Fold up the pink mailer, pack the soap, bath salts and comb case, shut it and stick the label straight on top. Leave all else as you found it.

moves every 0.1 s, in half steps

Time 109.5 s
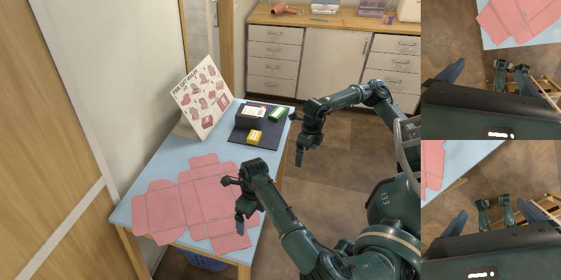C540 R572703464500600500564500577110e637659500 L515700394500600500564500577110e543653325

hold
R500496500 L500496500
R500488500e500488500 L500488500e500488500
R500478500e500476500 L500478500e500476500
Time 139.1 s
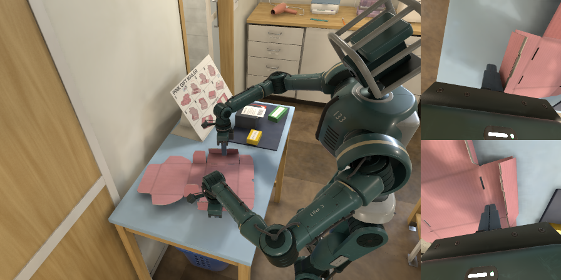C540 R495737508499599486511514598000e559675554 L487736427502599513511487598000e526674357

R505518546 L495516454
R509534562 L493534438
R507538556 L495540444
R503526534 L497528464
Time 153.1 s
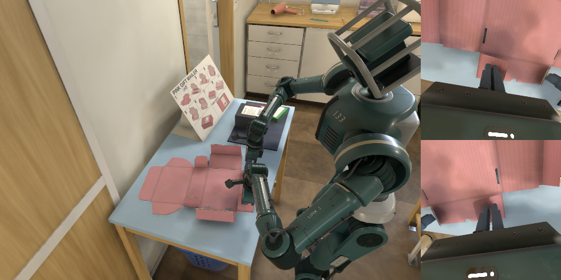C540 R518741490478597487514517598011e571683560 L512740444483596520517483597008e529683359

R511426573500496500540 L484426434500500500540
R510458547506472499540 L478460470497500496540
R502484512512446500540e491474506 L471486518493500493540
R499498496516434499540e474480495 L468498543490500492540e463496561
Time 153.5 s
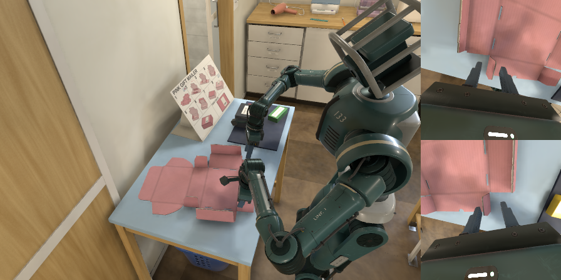C540 R520730499480597486493513599047e575675567 L508730439484597518516485597044e528677355

R501498494516432499537 L467500548490500492540e463494567
R502496491516430499500 L468498545490500492540
R501496494516430497500 L468498545492500491538
R501496496516432497500 L468500545492500491500
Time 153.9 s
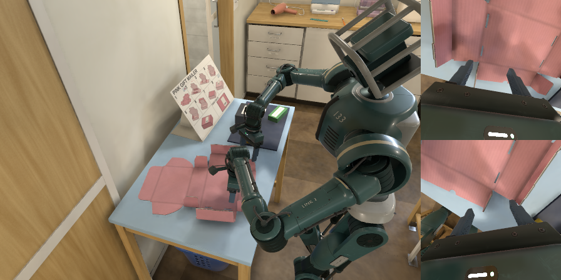C540 R520730498488599490445502583083e570672564 L501730449491599511516491598080e521676369

R501498496516432499500 L468500545490500492500
R501498494514432499500 L468498545491500494500
R499496494514432499500 L470498545493500493500
R499496494516432499500 L468500545493500493500
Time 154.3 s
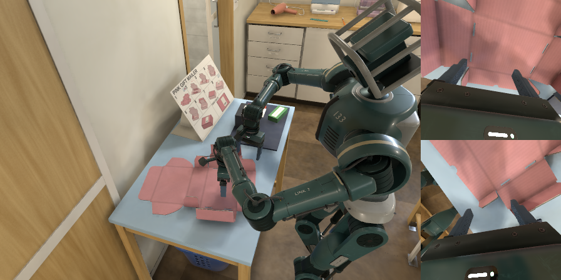C540 R520729497492600496411494545084e565670562 L494729459497600504515497599100e517675385

R499500496516436499500e476484484 L472506542493500493500
R500518498508460498500 L483536526495500497500
R500536500502488500500 L495568507
R500546498 L500586500
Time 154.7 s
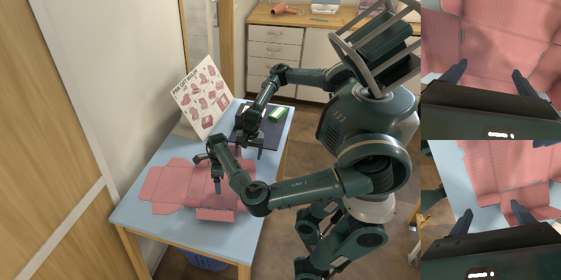C540 R520733496493600501401493516084e562669559 L490737465500600500515500599100e518677395

R498546498 L502582500500500500500
R496540501 L500560498
R498534500 L500538498
R498526500 L500522500
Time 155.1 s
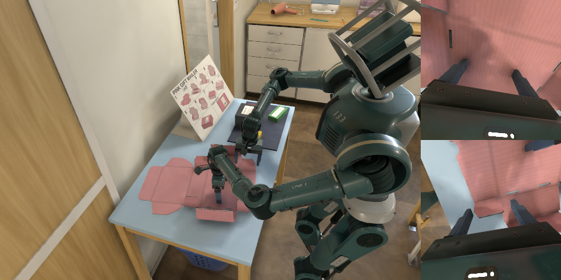C540 R520741496493600501402493516084e562673558 L490749465500600501515499599100e521683397

R496518501 L502524498e501502504
R486504503 L502526498
R480490504
R472472504
